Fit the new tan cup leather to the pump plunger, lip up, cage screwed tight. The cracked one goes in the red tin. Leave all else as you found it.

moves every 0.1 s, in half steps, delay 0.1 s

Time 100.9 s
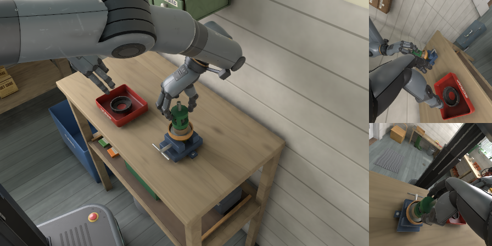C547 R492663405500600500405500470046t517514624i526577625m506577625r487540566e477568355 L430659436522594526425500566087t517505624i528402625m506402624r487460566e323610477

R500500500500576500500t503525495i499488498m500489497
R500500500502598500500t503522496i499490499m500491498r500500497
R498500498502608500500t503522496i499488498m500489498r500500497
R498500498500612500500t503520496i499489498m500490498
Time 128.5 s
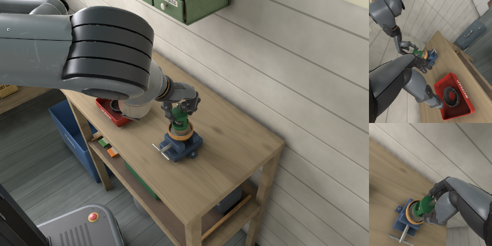C547 R493665404499600501589500545041t515516623i526575624m506573624r487542557e480561324 L430659436522594526425500566087t517505624i528402625m506402624r487460566e323610477

R495498505498572500500e504528551
R495498505500556498500
R497496506500532498500
Rt508533491
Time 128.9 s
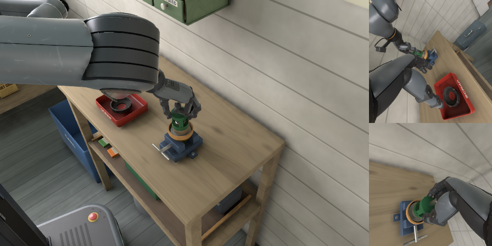C547 R493665404500600500600500498041t514517623i526575624m506573624r487542557e480566331 L430659436522594526425500566087t517505624i528402625m506402624r487460566e323610477

hold
R497498506500500500500
R497498508500502500500
R499498508500514500500
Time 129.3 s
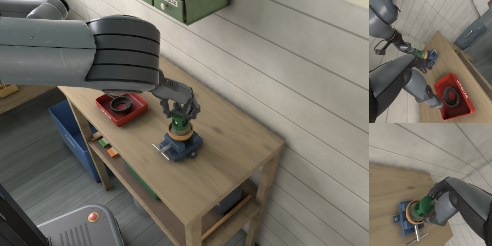C547 R492665404500600500600500496041t516517623i526575624m506573624r487542557e480566331 L430659436522594526425500566087t517505624i528402625m506402624r487460566e323610477

R499498508500528500500
R499496508500534500500e499510524
R499498508500534500500e499508526
R499498508500532498500e499508526
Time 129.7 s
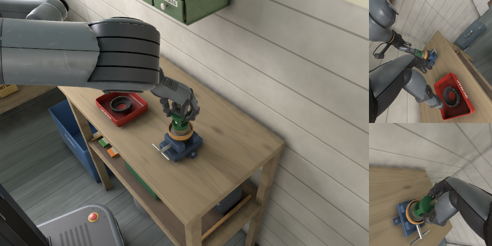C547 R492665404499600500597500476041t516517623i526575624m506573624r487542557e480568335 L430659436522594526425500566087t517505624i528402625m506402624r487460566e323610477

R499496508500528498500e498510518
R499496506500516500500
hold
hold
